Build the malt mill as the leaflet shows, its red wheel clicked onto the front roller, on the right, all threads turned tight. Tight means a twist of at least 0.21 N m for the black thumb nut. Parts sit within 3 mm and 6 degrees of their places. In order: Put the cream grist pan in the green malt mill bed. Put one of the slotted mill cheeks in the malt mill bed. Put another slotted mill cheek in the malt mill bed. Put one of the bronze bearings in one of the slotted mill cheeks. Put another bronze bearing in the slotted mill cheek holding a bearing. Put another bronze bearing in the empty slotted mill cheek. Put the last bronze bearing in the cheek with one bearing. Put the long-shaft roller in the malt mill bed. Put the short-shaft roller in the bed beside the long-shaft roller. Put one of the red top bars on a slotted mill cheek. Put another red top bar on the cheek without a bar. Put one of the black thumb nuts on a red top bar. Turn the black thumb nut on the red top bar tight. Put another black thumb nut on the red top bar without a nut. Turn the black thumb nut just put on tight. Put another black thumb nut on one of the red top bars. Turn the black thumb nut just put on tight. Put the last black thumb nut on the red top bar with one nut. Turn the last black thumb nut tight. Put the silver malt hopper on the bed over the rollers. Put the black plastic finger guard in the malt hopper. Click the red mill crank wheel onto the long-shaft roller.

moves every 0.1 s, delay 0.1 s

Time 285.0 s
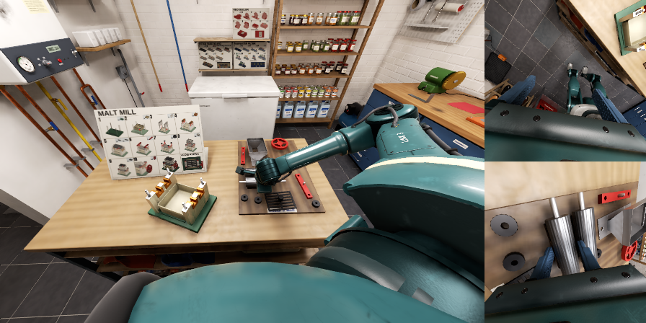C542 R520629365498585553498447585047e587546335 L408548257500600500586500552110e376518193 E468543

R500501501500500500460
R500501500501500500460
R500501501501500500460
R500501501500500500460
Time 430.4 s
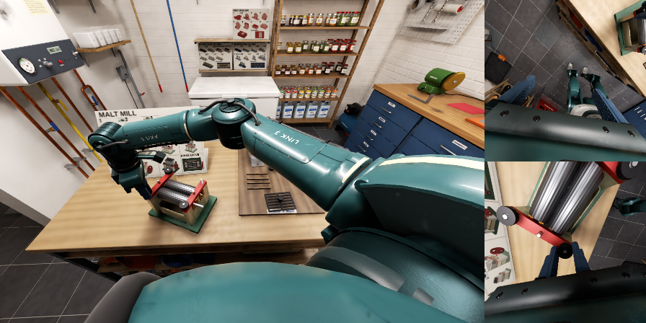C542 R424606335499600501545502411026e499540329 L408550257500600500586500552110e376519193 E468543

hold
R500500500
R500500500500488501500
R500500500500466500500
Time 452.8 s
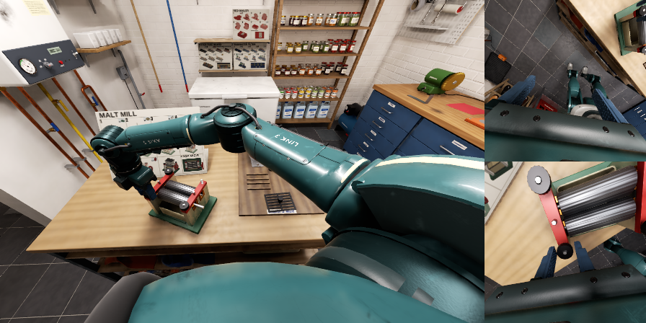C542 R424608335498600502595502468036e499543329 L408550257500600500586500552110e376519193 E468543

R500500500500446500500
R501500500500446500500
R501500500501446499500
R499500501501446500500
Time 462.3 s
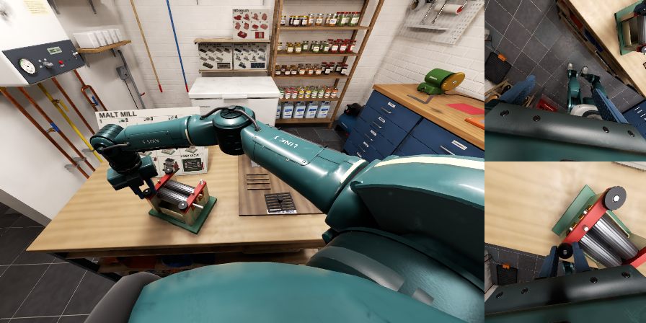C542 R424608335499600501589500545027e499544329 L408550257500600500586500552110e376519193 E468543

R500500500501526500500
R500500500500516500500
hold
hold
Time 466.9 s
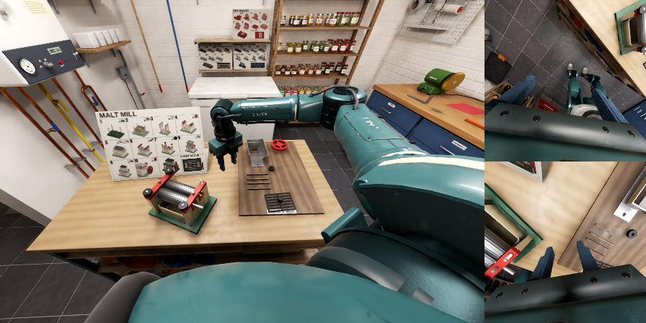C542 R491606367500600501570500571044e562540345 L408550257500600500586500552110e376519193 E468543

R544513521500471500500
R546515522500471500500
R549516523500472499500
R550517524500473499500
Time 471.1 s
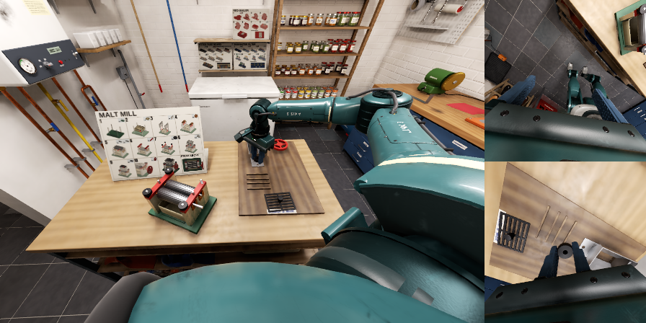C542 R516610378500600501428499570027e579540339 L408550257500600500586500552110e376519193 E468543

R471490482499471500500
R470490483500471500500
R470491483500472500500
R470492482499471500500
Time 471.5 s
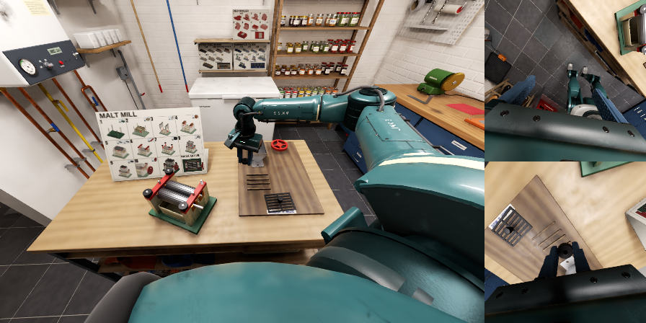C542 R503606370500600501406499533027e572540342 L408551257500600500586500552110e376519193 E468543

R469492481499471500500
R468492481500472500500
R467491480500472500500
R465491479499471500500
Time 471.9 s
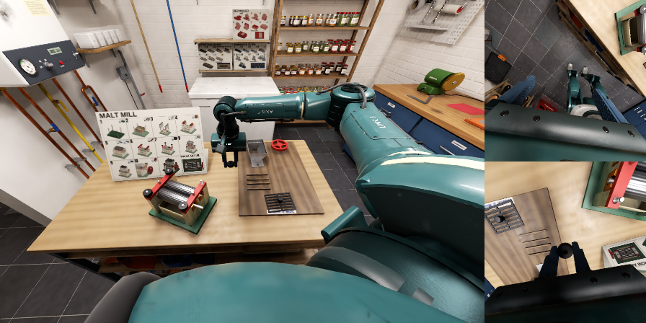C542 R490602362500600501400500490027e562539345 L408551257500600500586500552110e376519193 E468543

R463492478499472500500e467494503 Le500501500
R463494478500475500500
R466497479500480500500
R472501483500485501500
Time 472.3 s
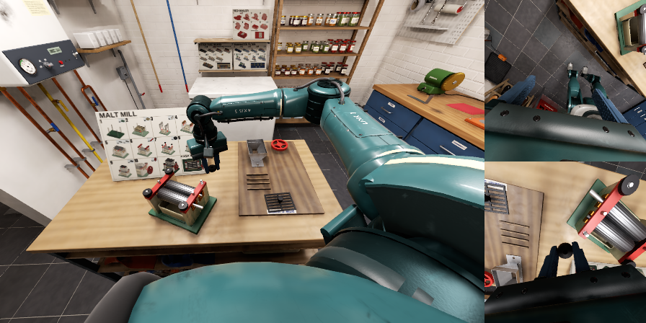C542 R474598353500600500413500451027e548536346 L408550257500600500586500552110e376519193 E468543

R483506490500491501500
R492508496500496500500
hold
R500502499500499500500
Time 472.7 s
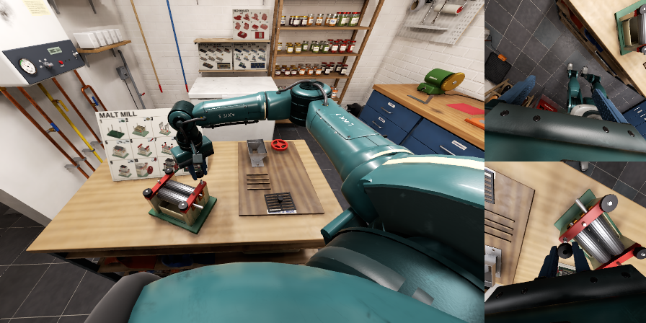C542 R466600348500600500421500438027e540538346 L408550257500600500586500552110e376519193 E468543

hold
hold
hold
R502501500
R503503498500500501500
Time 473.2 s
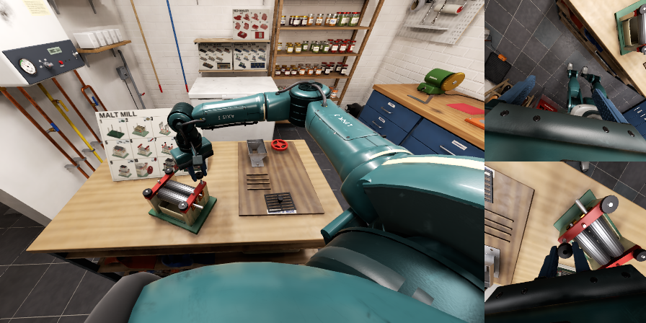C542 R465601347500600500422500437027e540538346 L408550257500600500586500552110e376519193 E468543

R503504498
R501503499
R500503500
R500504500
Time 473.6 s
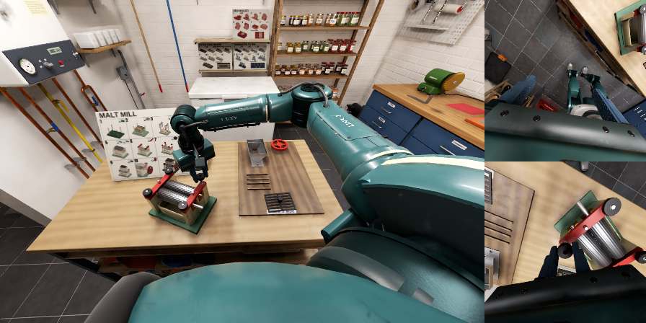C542 R466602347499600500422500437027e541539346 L408550257500600500586500552110e376519193 E468543

R500505500
R500505500
R500505500
R500507500
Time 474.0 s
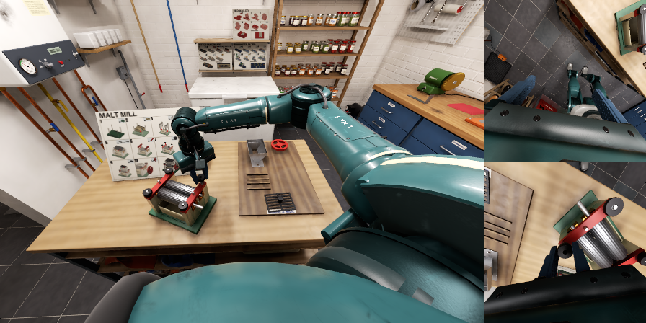C542 R466604347499600500422499437027e541539346 L408550257500600500586500552110e376519193 E468543

R500506500
R500506500
R500504500
hold
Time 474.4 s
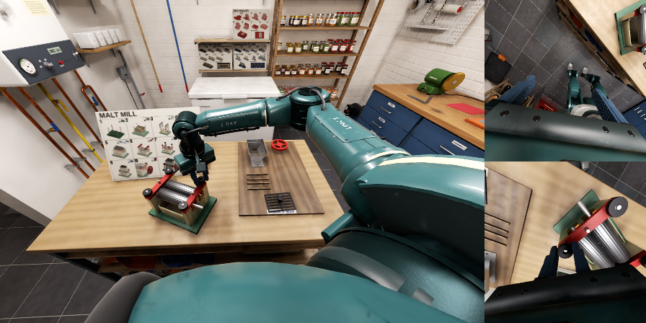C542 R466606347499600500422499437027e541541346 L408550257500600500586500552110e376519193 E468543

hold
hold
R501501501500523500500
R501501501500545500500
R501501501500554500500
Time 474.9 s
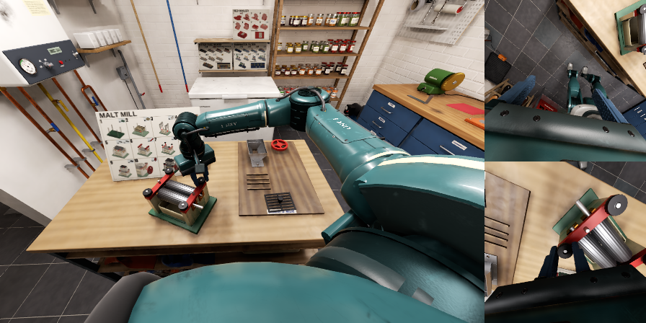C542 R466607347499600500415499448027e541541346 L408550257500600500586500552110e376519193 E468543

R501501501500554500500e499499500
R501501501500554500500
R501501501500555500500
R501501501500555500500
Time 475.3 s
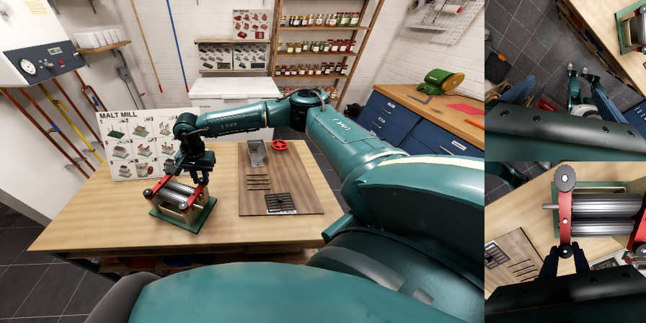C542 R466607347499600500403499525027e541542346 L408551257500600500586500552110e376519193 E468543

R501501501500555500500
R501501501500554500500
R501501501500554500500e499500500
R501501501500555500500
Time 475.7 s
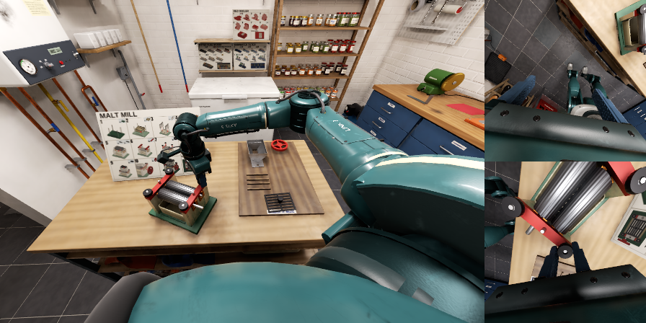C542 R466607347499600500451499587027e541543346 L408551257500600500586500552110e376519193 E468543

R501501501500555500500
R501501501500555500500
R501501501500555500500e500500500
R501501501500554500500
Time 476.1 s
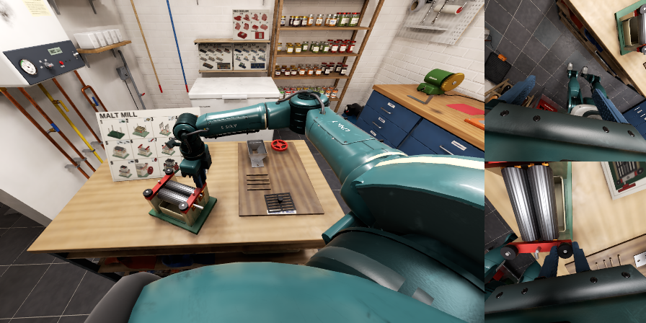C542 R466607347499600501530500595027e541543346 L408551257500600500586500552110e376519193 E468543

R501501501500554500500
R501501501500554500500
R501501501500554500500e500500500
R501501501500554500500
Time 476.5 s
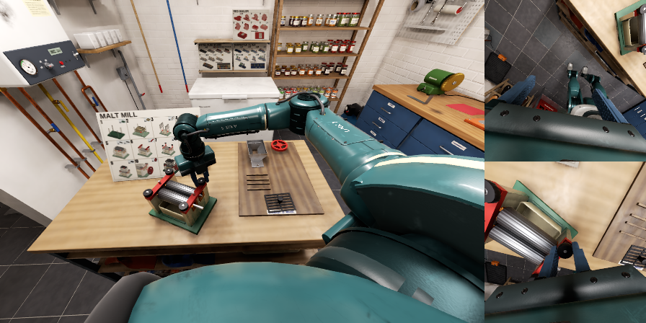C542 R466607347499600501590501544027e541544346 L408551257500600500586500552110e376519193 E468543

R501501501500555500500
R501501501500555500500
R501501501500554500500
R501501501500554500500e500500500
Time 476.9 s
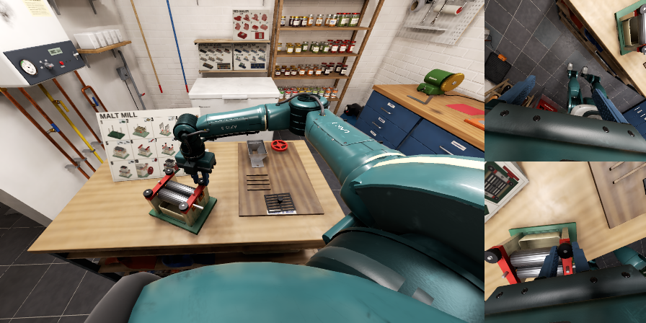C542 R466608347499600500594501466027e541544346 L408551257500600500586500552110e376519193 E468543

R501501501500550500500
R501501501500532500500
R501501501500512500500
hold
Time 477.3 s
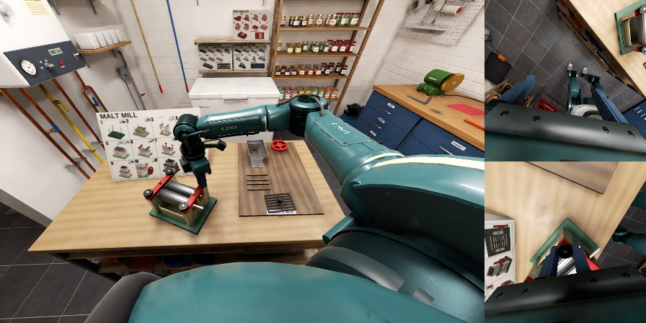C542 R466608347499600500553501415027e541545346 L408551257500600500586500552110e376520193 E468543

hold
R500500500
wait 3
R500500500500500500510
R500500500500500500508
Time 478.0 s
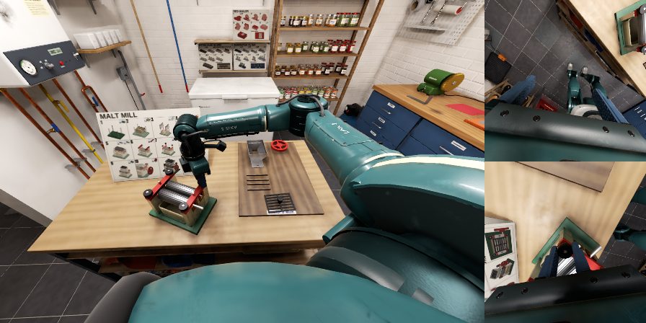C542 R466608347499600500551501414027e541545346 L408551257500600500586500552110e376520193 E468543

hold
R500500500
R500500500500498500500
R500500500500481500500
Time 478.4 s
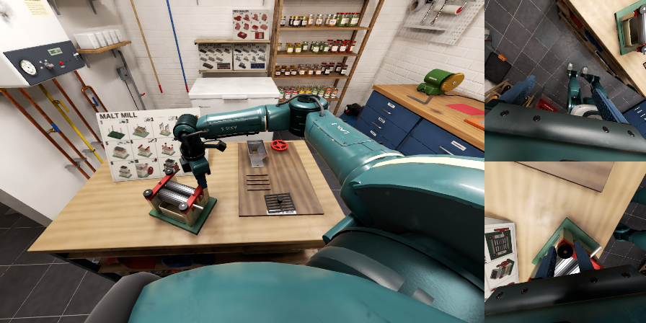C542 R466608347499600500551501414035e541545346 L408551257500600500586500552110e376519193 E468543

R500501500500460500500
R500501500500449500500
R500500501500446500500
R500500501500445500500
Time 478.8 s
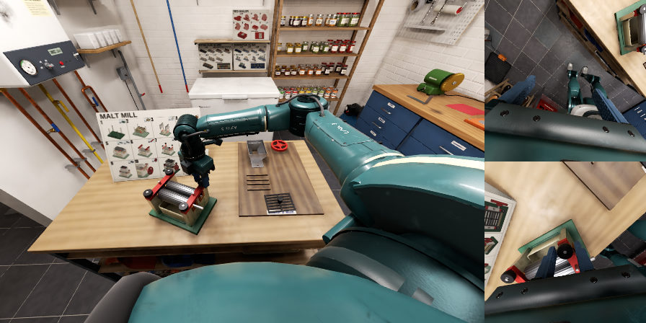C542 R466608347499600500585501448035e541545346 L408551257500600500586500552110e376519193 E468543

R500500500500445500500
R500500500500445500500
R499500500500445500500
R499500500500445500500
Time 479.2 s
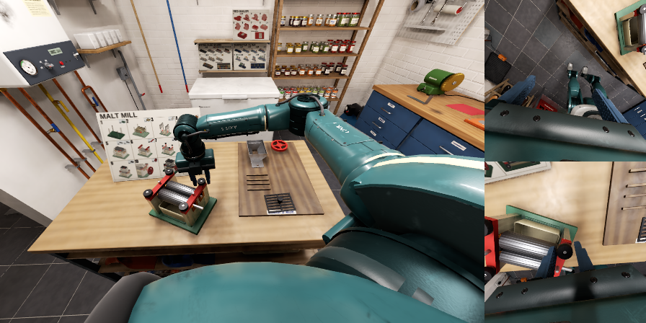C542 R466608347499600500596501527035e541544346 L408551257500600500586500552110e376519193 E468543

R500500500500445500500e500496500
R500500500500445500500
R500500500500445500500
R500500500499445500500
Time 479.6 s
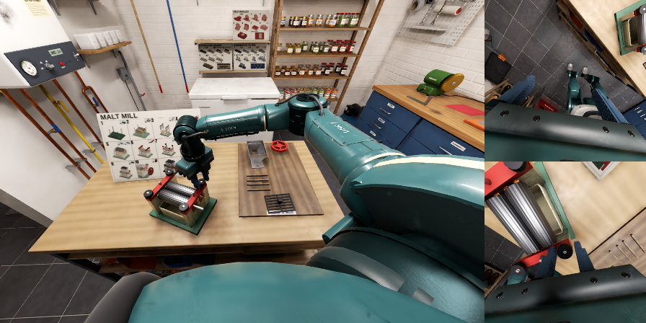C542 R466609347499600501546500589035e541544346 L408552257500600500586500552110e376520192 E468543

R500500500499445500500
R500500500500445500500
R500500499500445501500
R500500500500445501500
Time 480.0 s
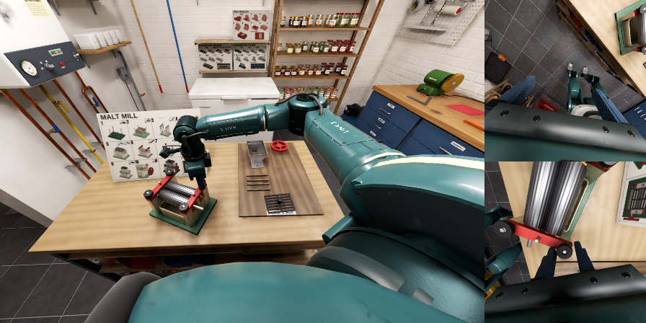C542 R466609347499600500467500594035e541544346 L408552257500600500586500552110e376520192 E468543

R501500500500446500500
R500500500500446500500
R500500500500445500500
R500500500500445500500
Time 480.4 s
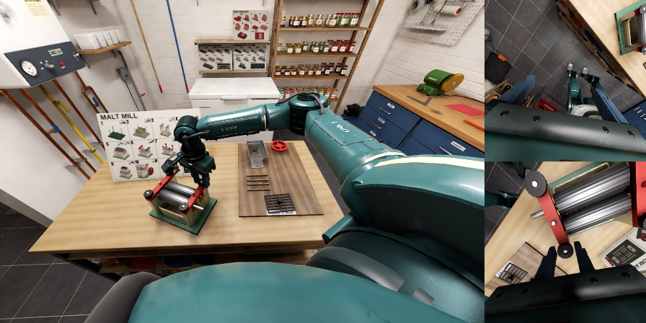C542 R466609347499600500409499540035e541544346 L408552257500600500586500552110e376520192 E468543

R500500500500445500500
R500500500500445500500e499495501
R500499500500445500500 Le500503502
R500499500500445500500
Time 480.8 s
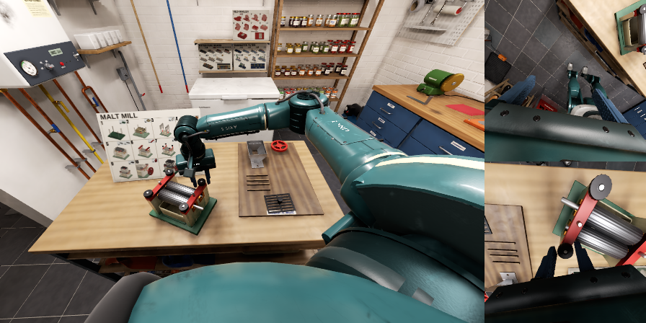C542 R466608347499600500408499461035e541541346 L408551257500600500586500552110e376519193 E468543

R500499500500447500500
R501502500500464499500
R500500500500485500500
R500500500500497500500
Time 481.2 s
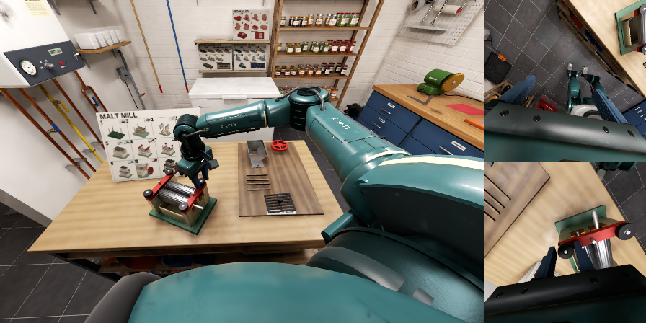C542 R466608347499600500456500410035e540541346 L408551257500600500586500552110e376520193 E468543

R500500500500500500465
hold
hold
hold
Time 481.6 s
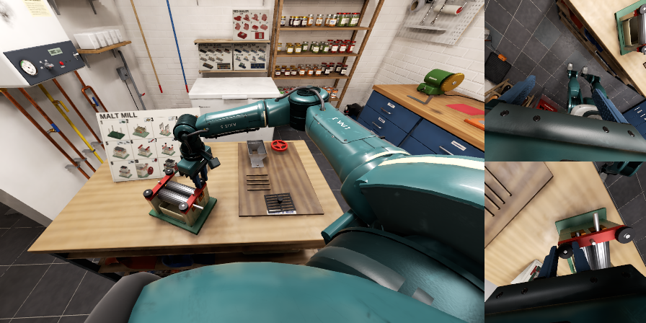C542 R466608347499600500459500409027e540541346 L408551257500600500586500552110e376520193 E468543

R500500501500502500500
R500500501500519500500
R500500501500540500500
R500500501500552500500
